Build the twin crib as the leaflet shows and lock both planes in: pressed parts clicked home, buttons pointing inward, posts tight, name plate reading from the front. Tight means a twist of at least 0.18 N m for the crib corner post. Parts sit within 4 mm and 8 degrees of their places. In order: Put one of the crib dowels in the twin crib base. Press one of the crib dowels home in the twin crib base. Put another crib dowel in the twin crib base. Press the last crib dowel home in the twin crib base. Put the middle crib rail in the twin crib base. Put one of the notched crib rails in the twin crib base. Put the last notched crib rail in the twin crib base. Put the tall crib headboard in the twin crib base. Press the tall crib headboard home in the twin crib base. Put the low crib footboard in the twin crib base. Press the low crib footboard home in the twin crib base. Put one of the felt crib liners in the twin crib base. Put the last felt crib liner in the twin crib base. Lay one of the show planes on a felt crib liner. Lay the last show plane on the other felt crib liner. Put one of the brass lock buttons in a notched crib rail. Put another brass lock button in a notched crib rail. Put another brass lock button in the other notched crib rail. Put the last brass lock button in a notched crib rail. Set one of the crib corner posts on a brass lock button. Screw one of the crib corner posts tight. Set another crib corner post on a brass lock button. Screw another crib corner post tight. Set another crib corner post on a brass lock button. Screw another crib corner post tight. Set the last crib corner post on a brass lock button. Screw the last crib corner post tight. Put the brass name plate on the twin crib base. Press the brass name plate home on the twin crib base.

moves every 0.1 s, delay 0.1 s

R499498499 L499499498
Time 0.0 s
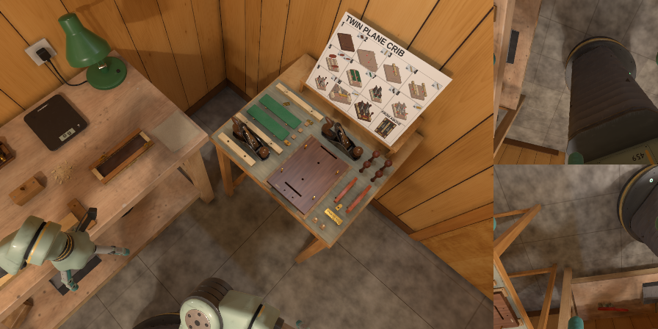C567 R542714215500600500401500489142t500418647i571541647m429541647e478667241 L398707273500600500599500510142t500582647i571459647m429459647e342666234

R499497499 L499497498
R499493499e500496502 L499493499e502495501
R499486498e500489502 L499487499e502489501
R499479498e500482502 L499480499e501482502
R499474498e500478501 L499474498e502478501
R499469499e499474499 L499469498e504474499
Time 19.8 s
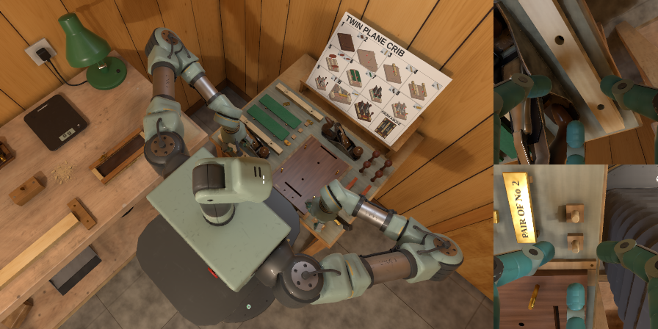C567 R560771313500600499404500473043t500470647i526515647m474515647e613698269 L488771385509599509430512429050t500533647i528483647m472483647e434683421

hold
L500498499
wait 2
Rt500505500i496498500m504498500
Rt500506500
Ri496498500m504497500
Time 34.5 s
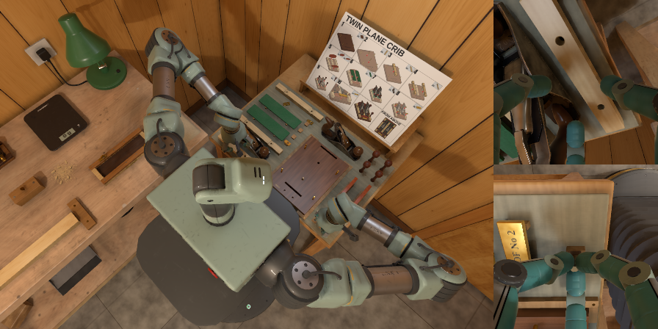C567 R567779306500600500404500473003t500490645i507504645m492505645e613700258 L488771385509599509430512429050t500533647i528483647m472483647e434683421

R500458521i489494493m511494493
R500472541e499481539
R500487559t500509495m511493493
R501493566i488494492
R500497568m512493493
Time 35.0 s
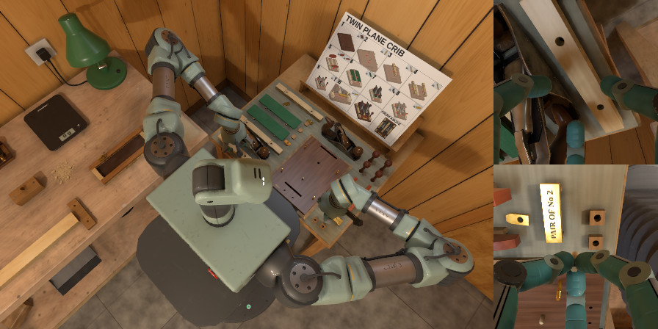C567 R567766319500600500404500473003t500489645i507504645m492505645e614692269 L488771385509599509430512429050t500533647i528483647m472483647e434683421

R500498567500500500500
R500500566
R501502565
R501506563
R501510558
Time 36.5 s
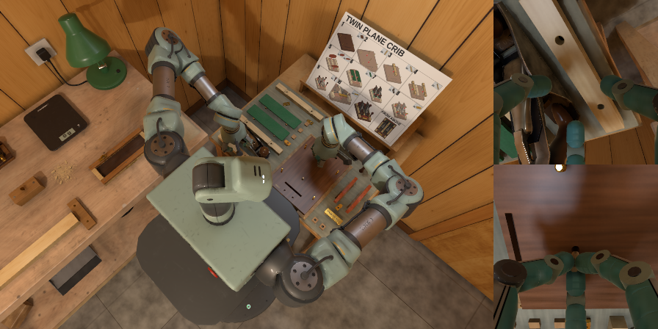C567 R568773369500600500404500473002t500490645i507504645m492505645e597697307 L488771385509599509430512429050t500533647i528483647m472483647e434683421

R500502497
R500502498t500509495i489494493m512492492
R500502499
R500502499
R500501498
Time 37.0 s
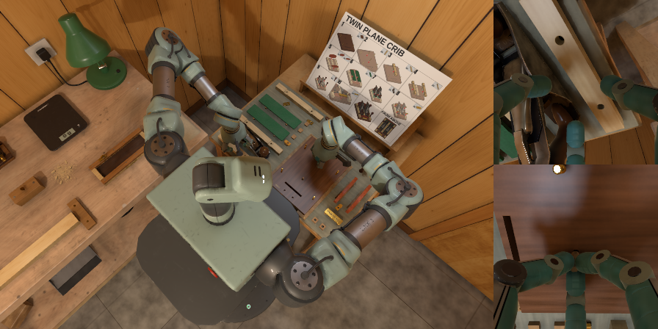C567 R568775368501600501404501473002t500490645i507504645m492505645e597698306 L488771385509599509430512429050t500533647i528483647m472483647e434683421

R500500498
hold
hold
hold
R500499499
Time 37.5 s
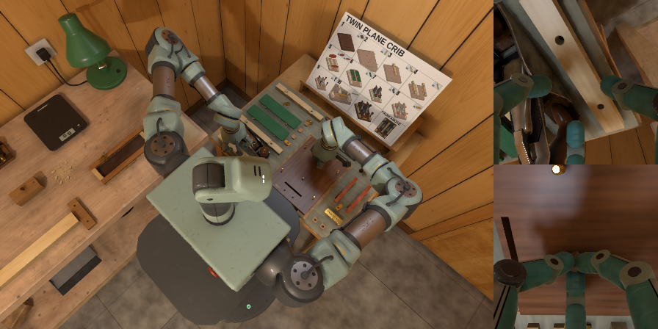C567 R568775368501600501404501473002t500490645i507504645m492505645e597698306 L488771385509599509430512429050t500533647i528483647m472483647e434683421

Rt500512493i485492490m516490489
R500500499t500513492i484491489m516489488
R500501498m517489488
R500501498t500513493
R500502498
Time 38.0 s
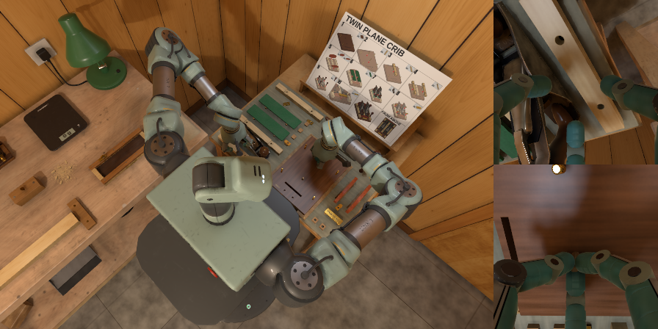C567 R568776368501600501404501473002t500490645i507504645m492504645e597699306 L488771385509599509430512429050t500533647i528483647m472483647e434683421

R500502499
R500503499
R500503499
R500503498
hold
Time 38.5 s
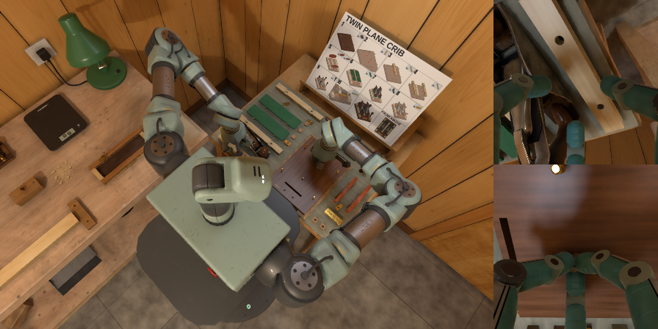C567 R568776368501600501404501473002t500490645i507504645m492504645e597699306 L488771385509599509430512429050t500533647i528483647m472483647e434683421

hold
R500499499
hold
hold
hold
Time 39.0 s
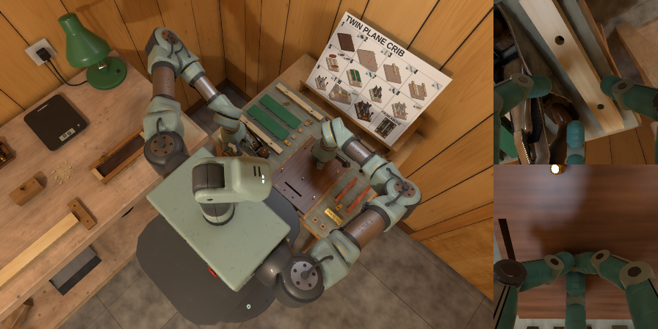C567 R568777368501600501404501473002t500490645i507504645m492504645e597699306 L488771385509599509430512429050t500533647i528483647m472483647e434683421

hold
hold
hold
hold
Rt500510495i489494493m512492492
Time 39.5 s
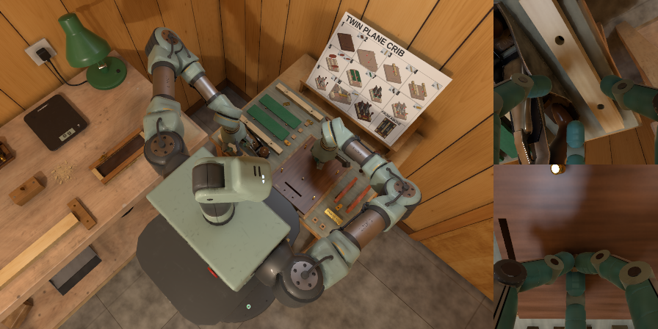C567 R568777368501600501404501473002t500490645i507504645m492504645e597699306 L488771385509599509430512429050t500533647i528483647m472483647e434683421

R500500498t500503499i497498498m504498498
R500501498t500499500i501500500m499500500
Rt500498500i502501500m498501500
Rt500497500i502501500m498501500
hold
Ri501501500m499501500
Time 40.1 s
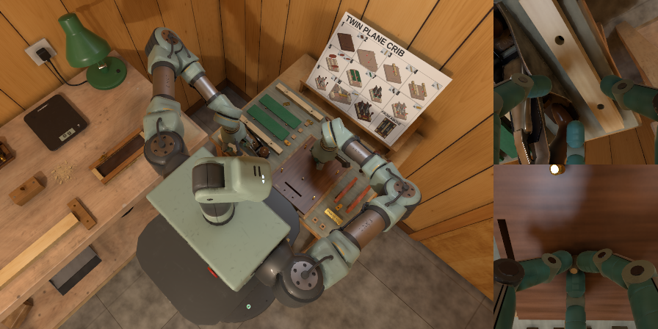C567 R568777368501600501404501473007t500487646i509505645m490506645e597700306 L488771385509599509430512429050t500533647i528483647m472483647e434683421

Rt500500499
Rt500501500i502501500m499501500
Rt500499501i503502501m498501501
R500496499t500498501i503502501m497501501
R500487499499500501500m497501501
R500480499t500498501i502501501m498501501
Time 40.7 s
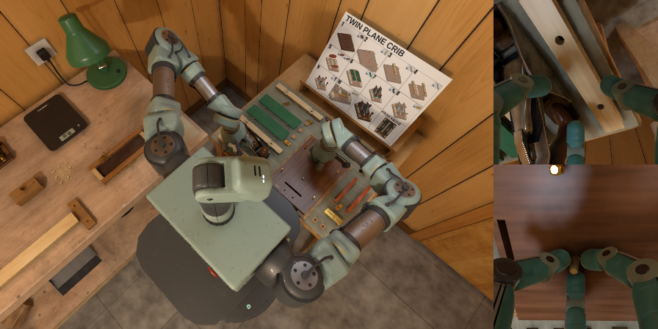C567 R568777368501600501404501473013t500485646i513507646m487507646e597700306 L488771385509599509430512429050t500533647i528483647m472483647e434683421

R500482499
hold
hold
hold
Rt500506500i496498500m505498500
hold
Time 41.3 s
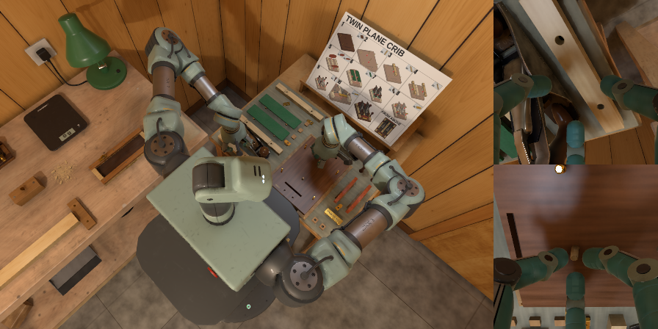C567 R568772368500600500404500473016t500484647i514508647m486508647e598696306 L488771385509599509430512429050t500533647i528483647m472483647e434683421

Rt500506500i495498500m505497500
Rt500506500i495497500m505497500
Rt500506500i495497500m505497500
Rt500505500i495497500m505497500
R500500499t500503499i498499499m503498499
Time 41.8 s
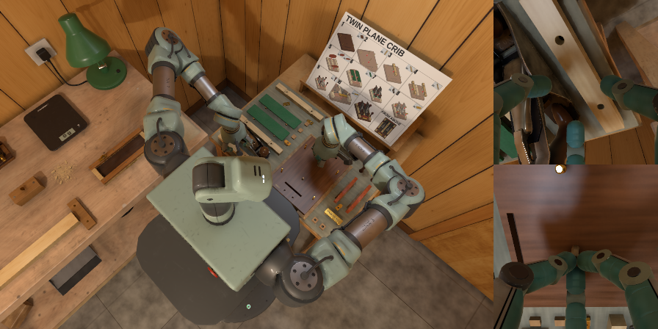C567 R568772368500600500404500473001t500492647i508505647m492505647e598696306 L488771385509599509430512429050t500533647i528483647m472483647e434683421

R500504499t500506497i494496497m507496496
R500509499
R500510498t500506497i494496497m507496496
R500509498
R500509497t500508496i492494495m508494495
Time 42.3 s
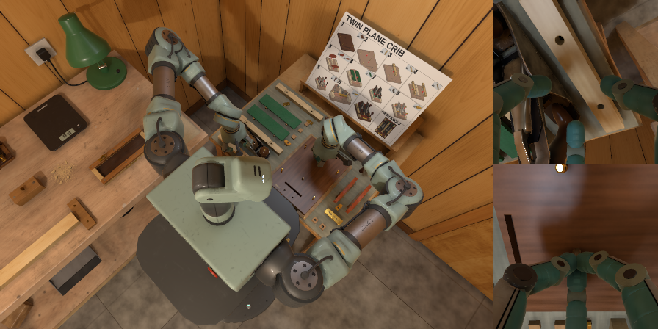C567 R568774369500600501404500473000t500494647i506505647m494505647e597698306 L488771385509599509430512429050t500533647i528483647m472483647e434683421

R500509497
R500508497t500507497
R500506498
hold
hold
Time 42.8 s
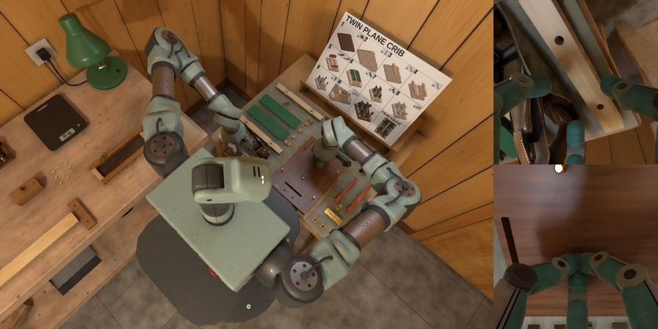C567 R568776369500600501404500473000t500495647i506505647m495505647e597699306 L488771385509599509430512429050t500533647i528483647m472483647e434683421

R500482498t500505498i494496497m505495497 L500509499
R502462495499501500500t500502499i498499499m502498499 L501520499
R513452484500508500500t500496500i503502500m497501500 L500527498
R526459469500517500500t500488499i510505499m490505499 L500525498
R538473455500525500500t500483499i515508499m484507499 L499516497
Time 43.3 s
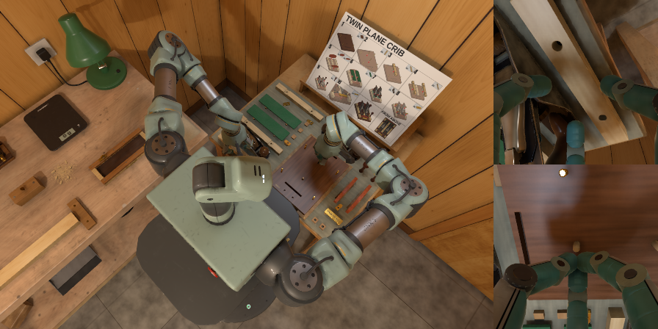C567 R569766367500600500403500476000t500493647i507505648m494506647e600692305 L488777386508599508430512429050t500533647i528483647m472483647e436687421

R545483449500529501500t500485500i513506500
R548491445499531501500t500491500
R549495445499532500500
R549497446499532500500
R548499446500532500500
